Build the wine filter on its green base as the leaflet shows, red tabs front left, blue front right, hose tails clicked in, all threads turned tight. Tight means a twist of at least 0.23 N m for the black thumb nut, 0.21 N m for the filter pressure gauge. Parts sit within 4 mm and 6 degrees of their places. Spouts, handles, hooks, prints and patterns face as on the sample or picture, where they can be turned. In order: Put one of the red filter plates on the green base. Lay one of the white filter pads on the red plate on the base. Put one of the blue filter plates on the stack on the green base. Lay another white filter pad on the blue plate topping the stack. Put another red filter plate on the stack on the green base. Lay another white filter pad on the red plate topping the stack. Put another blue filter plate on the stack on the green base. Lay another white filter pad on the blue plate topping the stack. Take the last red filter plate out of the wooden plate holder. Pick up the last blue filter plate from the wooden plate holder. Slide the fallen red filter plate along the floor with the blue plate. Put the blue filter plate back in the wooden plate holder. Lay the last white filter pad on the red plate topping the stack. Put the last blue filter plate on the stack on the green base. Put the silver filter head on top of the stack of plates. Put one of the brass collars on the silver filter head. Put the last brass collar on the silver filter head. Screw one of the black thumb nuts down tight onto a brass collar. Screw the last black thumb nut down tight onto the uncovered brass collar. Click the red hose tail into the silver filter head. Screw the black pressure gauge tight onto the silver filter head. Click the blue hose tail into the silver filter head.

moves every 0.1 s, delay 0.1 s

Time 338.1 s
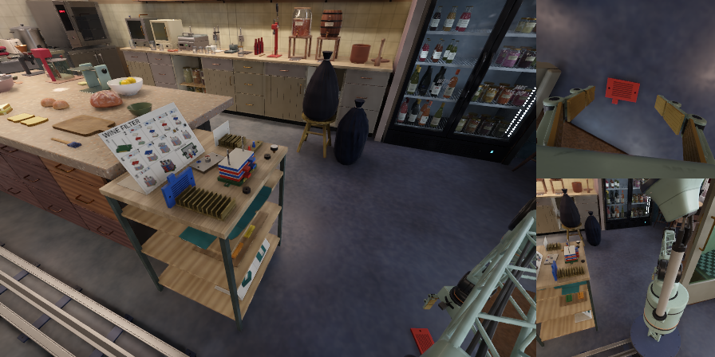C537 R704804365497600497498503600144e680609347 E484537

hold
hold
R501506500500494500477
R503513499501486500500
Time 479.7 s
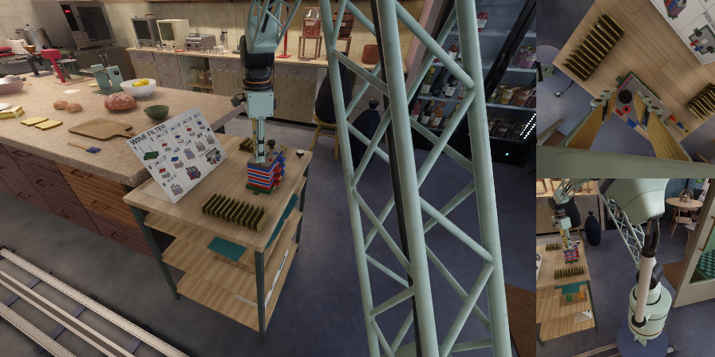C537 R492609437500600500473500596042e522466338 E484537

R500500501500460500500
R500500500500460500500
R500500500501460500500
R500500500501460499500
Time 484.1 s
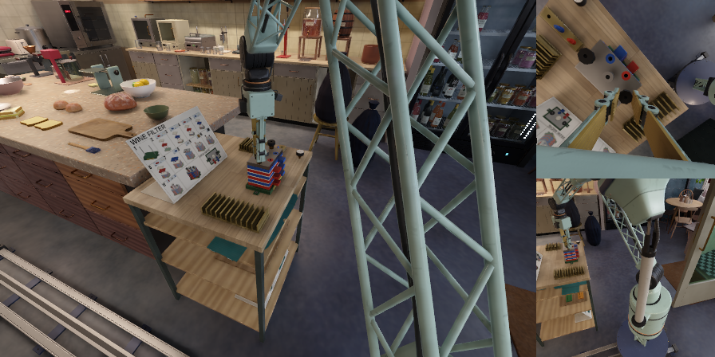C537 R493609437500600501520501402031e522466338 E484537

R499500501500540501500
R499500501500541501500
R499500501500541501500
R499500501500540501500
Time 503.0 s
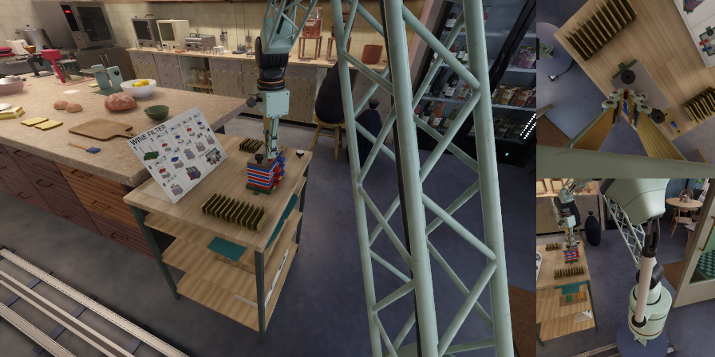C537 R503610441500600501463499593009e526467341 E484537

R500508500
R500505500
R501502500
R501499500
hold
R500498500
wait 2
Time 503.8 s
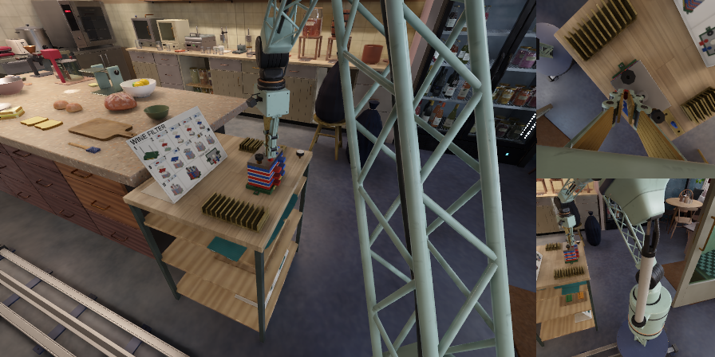C537 R503610441500600501463499593009e526467341 E484537

R500498500500500500510
R500498500500500500509
hold
hold
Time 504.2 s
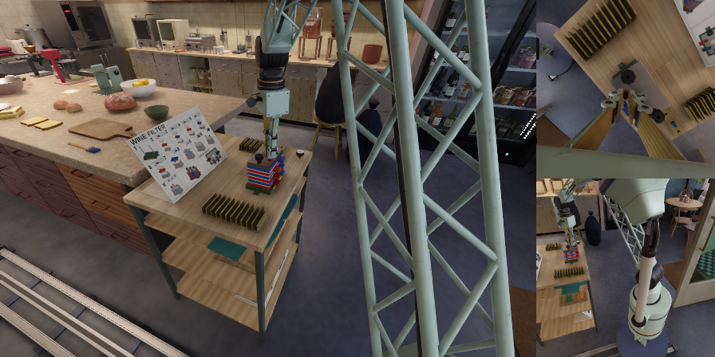C537 R503610441500600501463499593018e526467341 E484537

R500501500
hold
hold
hold
R500489500
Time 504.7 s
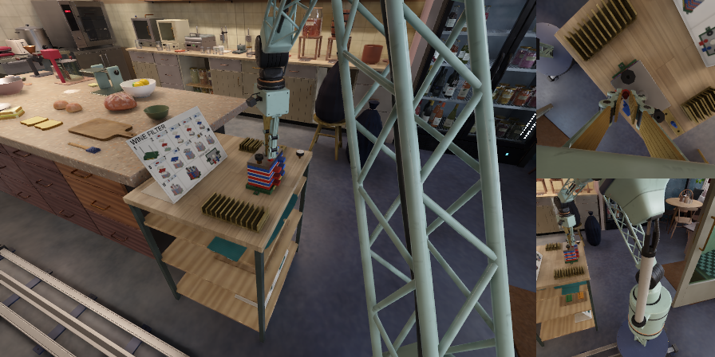C537 R503610441500600501463500593018e526467341 E484537

R501476501500499500500
R503460503499493500500
R506453508499486500540
R510462514499476500540
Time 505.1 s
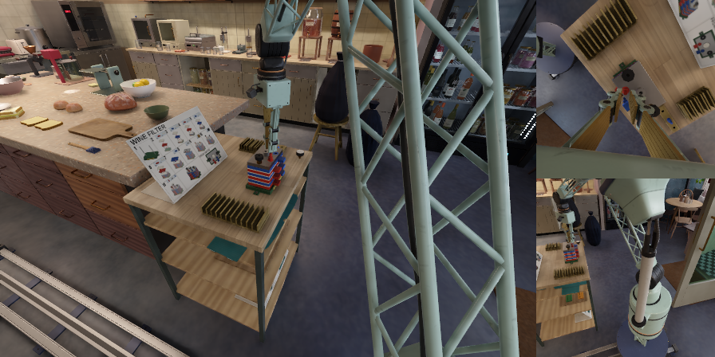C537 R504600442500600500460500591018e528465337 E484537

R513480520499467500540
R515499524498462500540
R515509523498461500500
R515515523500462500500
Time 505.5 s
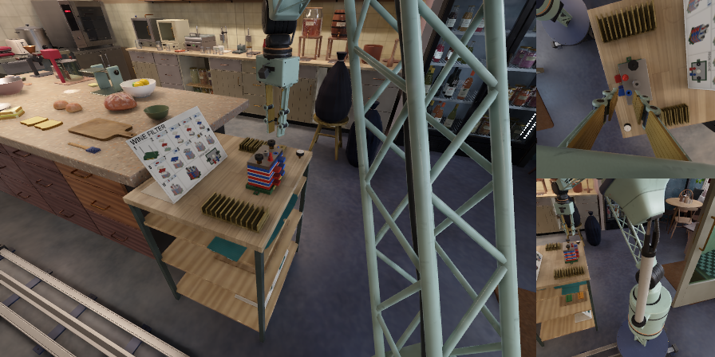C537 R509589449500600499424500565044e530466341 E484537

R515517522500462500500
R516516522500462500500
R515517523501462501500
R514515522501462501500
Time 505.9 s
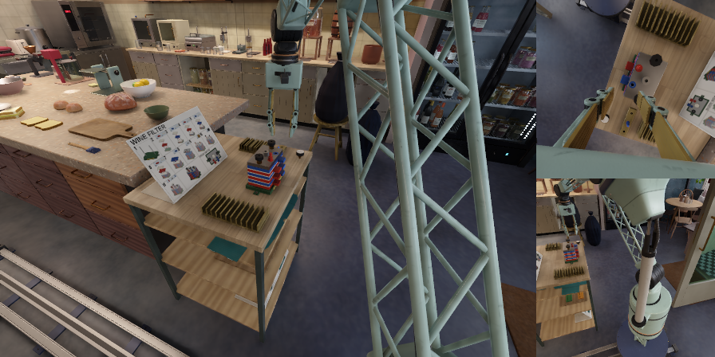C537 R516596459500600497401500512059e532473351 E484537

R515515522501463500500
R515517522501462500500
R515516522501462501500
R515515522501462501500
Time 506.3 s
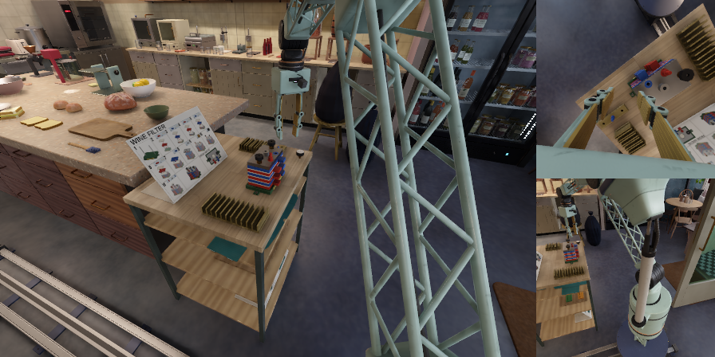C537 R522603468500600496410498456059e535480360 E484537

R515515522502463501500
R514515522502463501500
R514515522502462501500
R514516522502462500500
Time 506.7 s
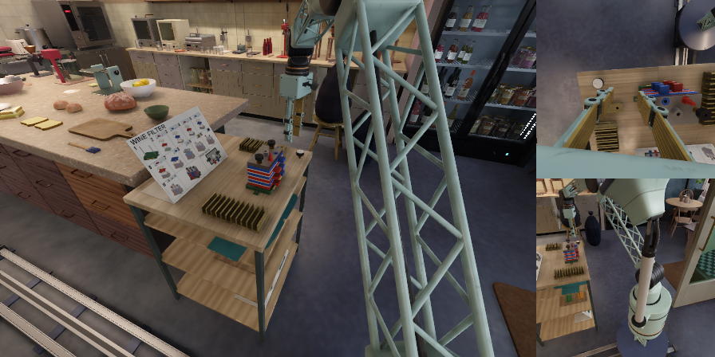C537 R529609478500600497448497414059e538488369 E484537

R515515521502462500500
R515516522502462501500
R515516522502463501500
R514516522502463500500
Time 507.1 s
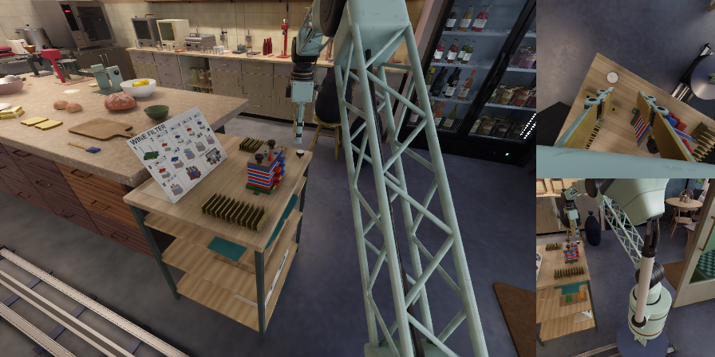C537 R535616487500600497504497400059e541496377 E484537

R513521520503465500500
R512527518503469500500
R508528512502480500500
R503524505501492500500
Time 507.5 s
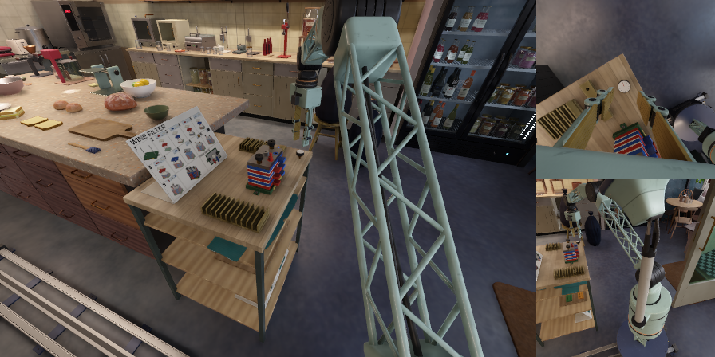C537 R541625496499600499554499416059e544505384 E484537

R500514500
hold
hold
hold
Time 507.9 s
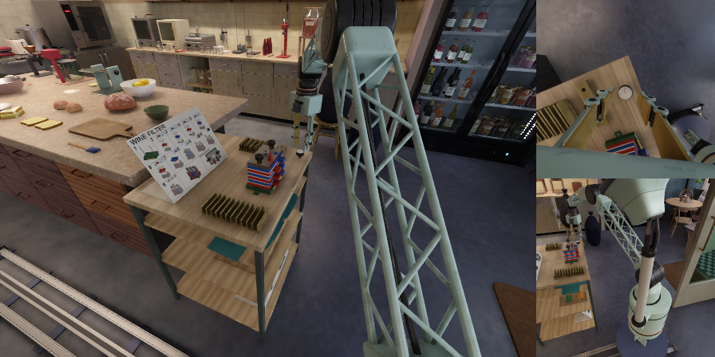C537 R542632497499600499560500420059e544508386 E484537

R500508501
R500516501501500500500
R500520501
R500517500
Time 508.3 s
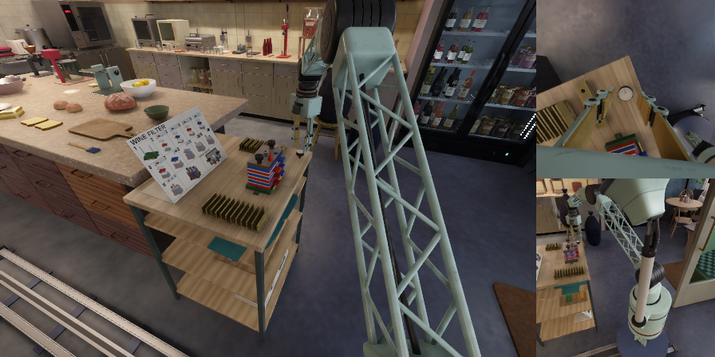C537 R542635497499600500560500420059e544509387 E484537

R500510500
hold
hold
R500500501500500499475
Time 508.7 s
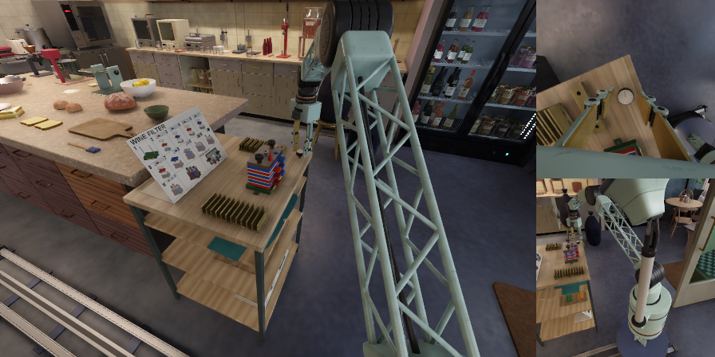C537 R542639497499600500560501420059e544510388 E484537

hold
R499500500500500500500
hold
hold
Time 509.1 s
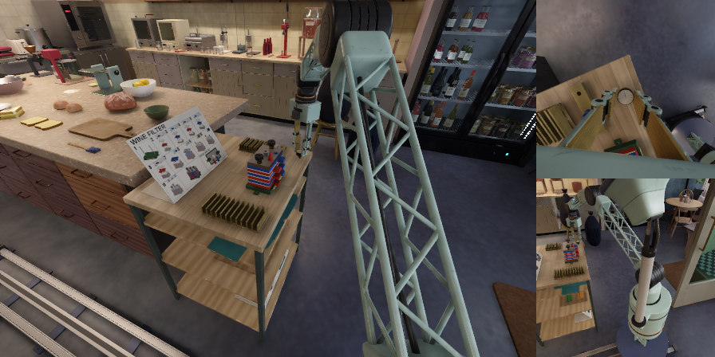C537 R542640498500600500560500420039e544511388 E484537

R500500500
R500500500500500500495
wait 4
R500493500
R500485500
R500476499
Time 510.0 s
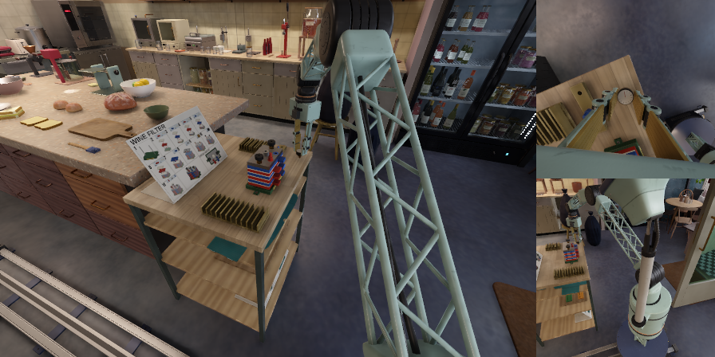C537 R542638497500600500560500420038e544510387 E484537

R498471498499499500500
R495463495499498500500
R491459490499496500500
R486457483499492500500
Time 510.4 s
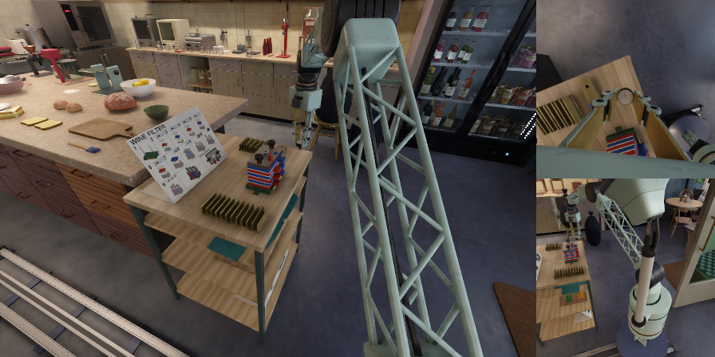C537 R540624496500600500561500421038e543505384 E484537

R480458477499489500500
R474463470498487500500
R469469466498485500500
R467476464498483500500
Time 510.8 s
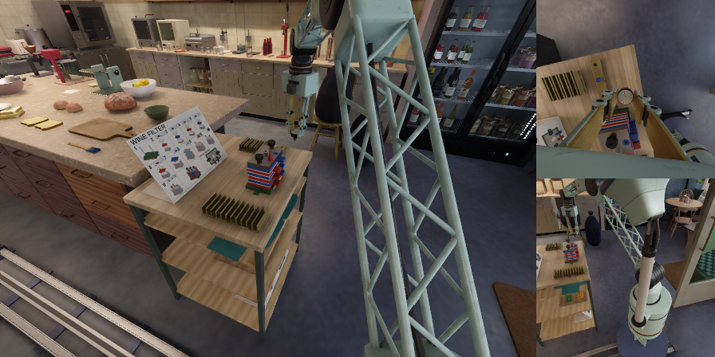C537 R531607485500600501574500433038e539492373 E484537

R466478462498483500500
R466479462498483501500
R466479462498482501500
R466479462498481501500
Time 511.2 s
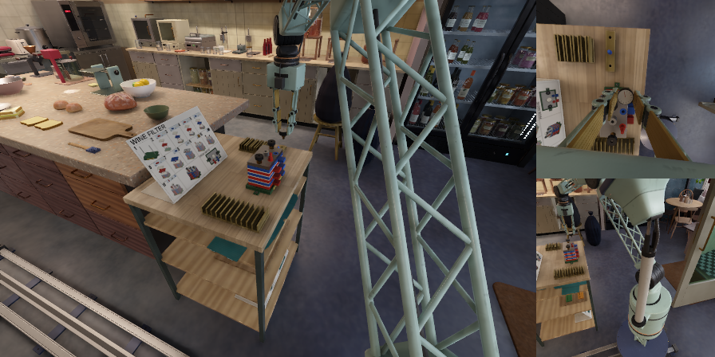C537 R516598469501600501589500454038e532479359 E484537

R465482463498481501500
R468495466499483500500
R472509470499486501500
R483519482499491501500
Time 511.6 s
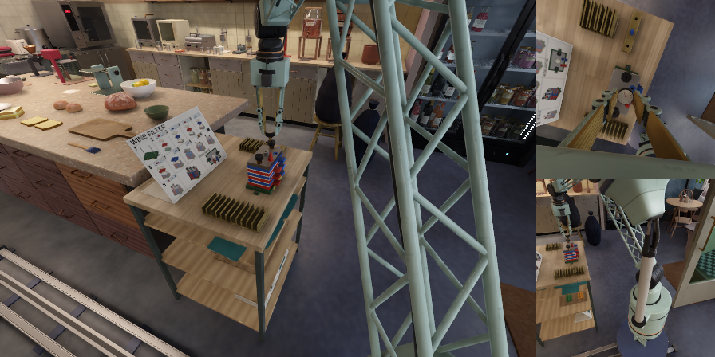C537 R502593454501600501598499480038e526470345 E484537

R494521493
R499515499
hold
hold
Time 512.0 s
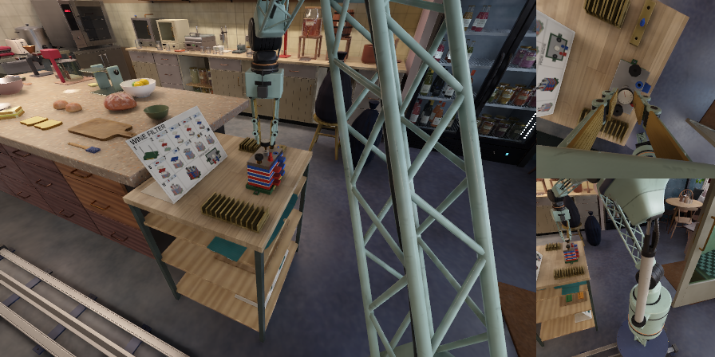C537 R499600450500600500599500485038e524470344 E484537

hold
R501504502
R501508503
R501509502
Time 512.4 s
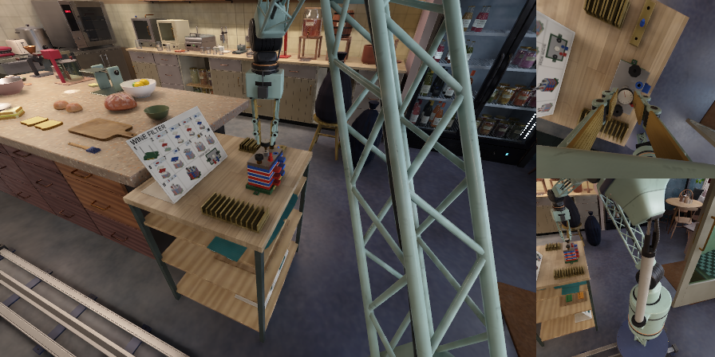C537 R499601451500600500599500485038e524470345 E484537

R501508501501500500500
R501506500
R501507500
hold
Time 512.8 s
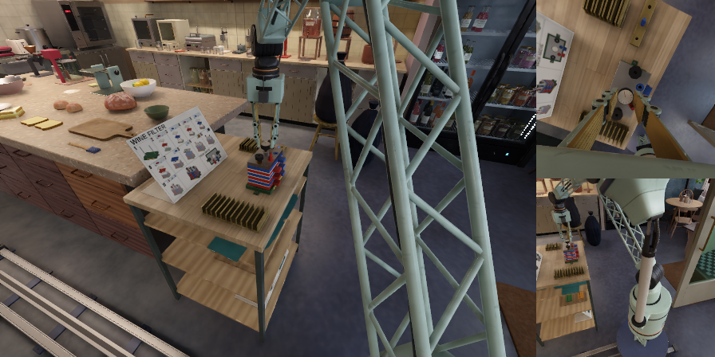C537 R499604451499600501599501485038e524470346 E484537

hold
R501502500500509499506
R501502500500519500500
R501502500499529500500
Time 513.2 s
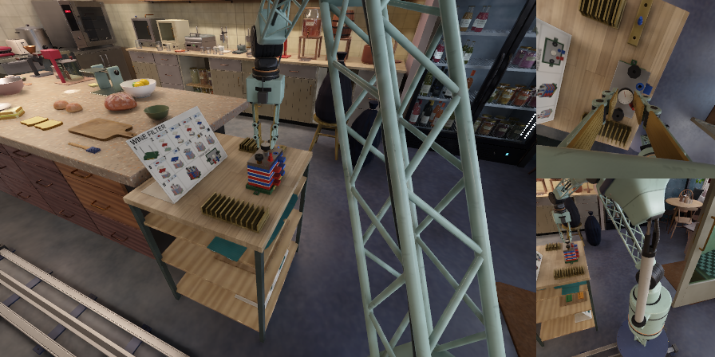C537 R499604451499600501597501476038e524471346 E484537

R501502500499537500500
R501502500500540500500
R500502500500540500500
R500502501499540500500
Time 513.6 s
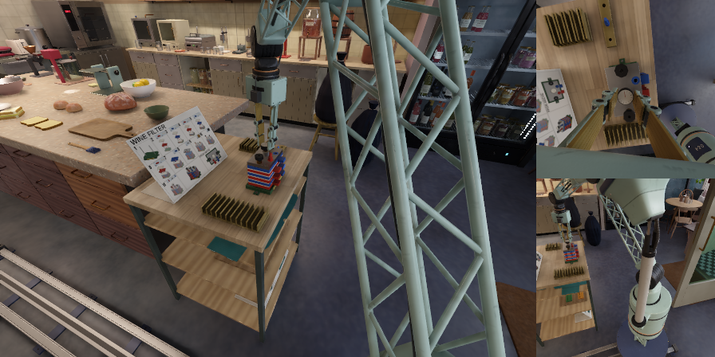C537 R499604451499600501571501430038e524471346 E484537

R500502501500541500500
R500502501500541500500
R500502501500540500500
R500502501500540500500
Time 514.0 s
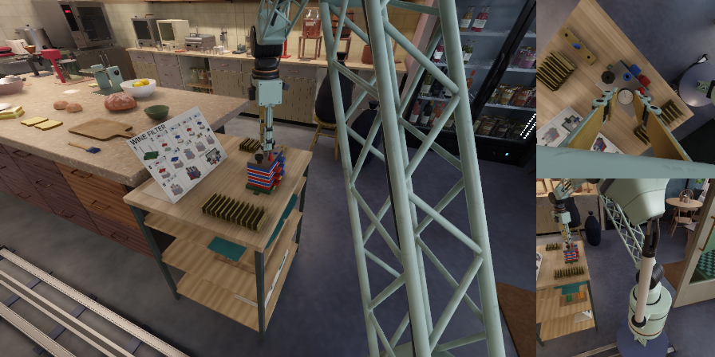C537 R499605451500600501518501402038e524471346 E484537

R500502502500540501500
R500502502500540501500
R500502502500541501500
R500502502499541500500
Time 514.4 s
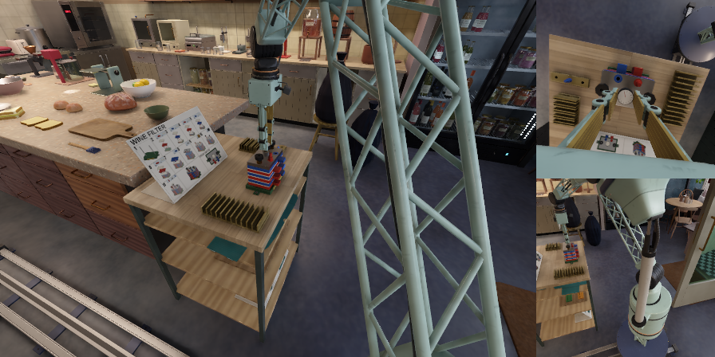C537 R499605451500600501459501409038e524470346 E484537

R500502502499540501500
R500502502500540501500
R500502503500540501500
R500502503500541501500
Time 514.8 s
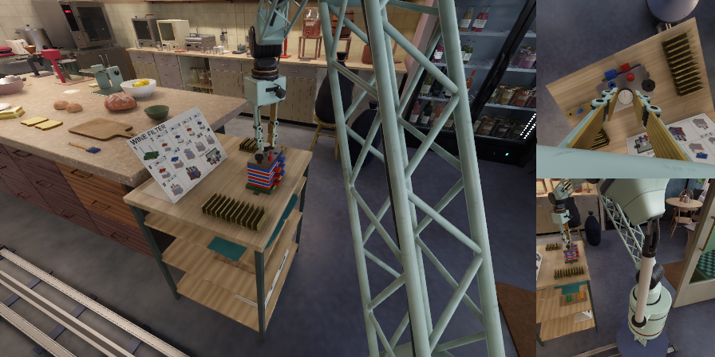C537 R499605451500600501415501448038e524471346 E484537

R501502503500541501500
R501502503501540501500
R501502503501540501500
R501502503501540501500
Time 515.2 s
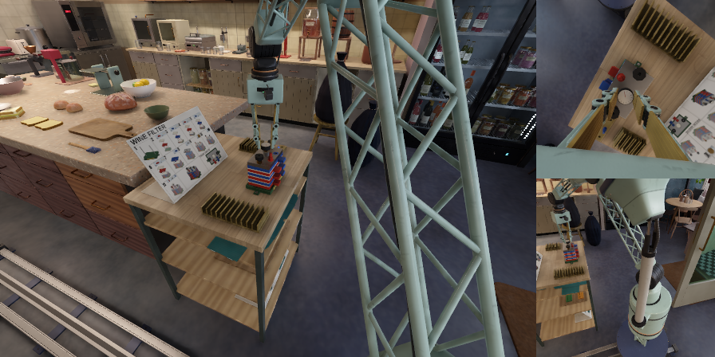C537 R499605451501600500400501506038e524471347 E484537

R501502503501540501500
R502502503501541501500
R502502503501540501500
R502502503501540501500
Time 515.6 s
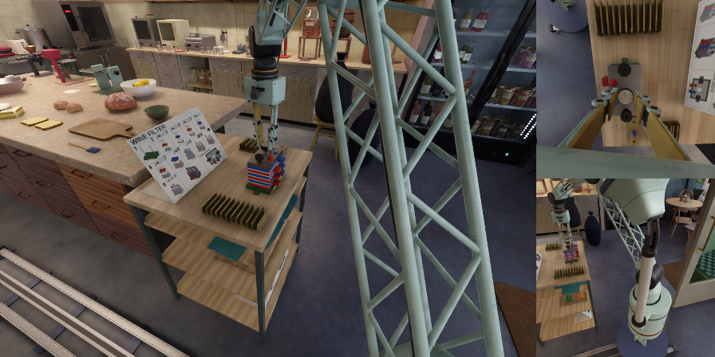C537 R499605451500600500421501562038e524471347 E484537

R502502502501541501500
R502502502501541500500
R502502502501540500500
R503502502501540500500
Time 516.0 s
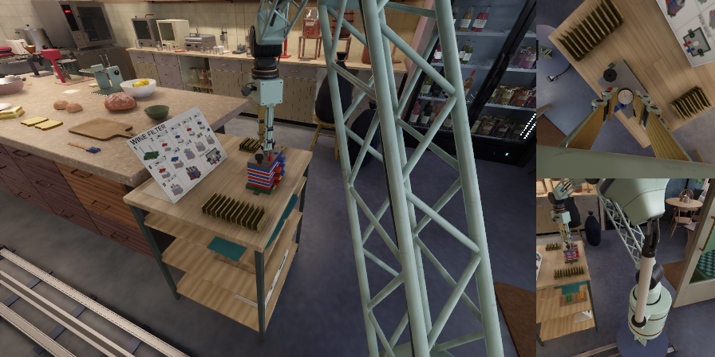C537 R498605451499600499470501596038e524471347 E484537

R503502502501541500500
R503502502501541500500
R502502501501540499500
R502502501501540499500
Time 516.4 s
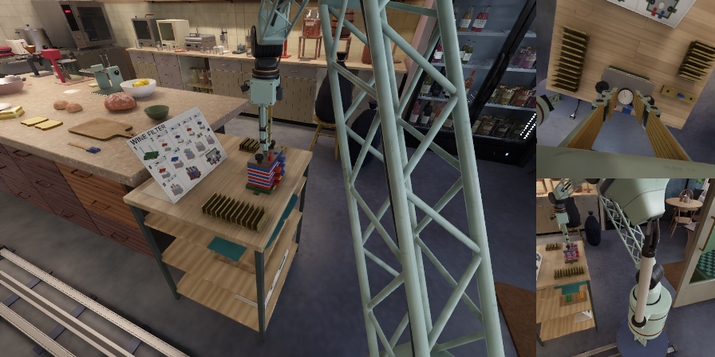C537 R498605451499600500530501595038e524471347 E484537

R502502501501540499500
R503502501500540499500
R502502501500538500510
R502502501500531499508
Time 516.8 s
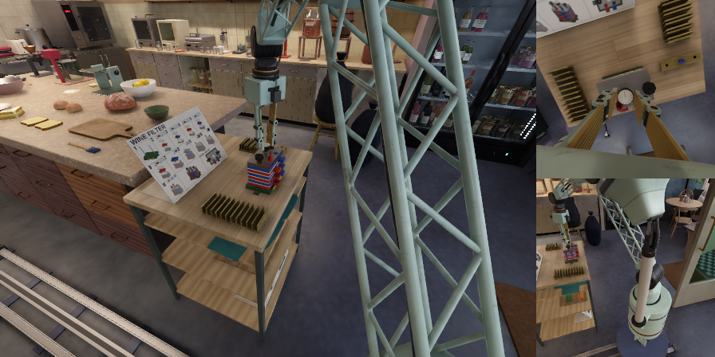C537 R499605451499600500579501562038e524471347 E484537

R502502500500517499500
R501501500500498500500
R500499499501481500500
R500500500500468500500
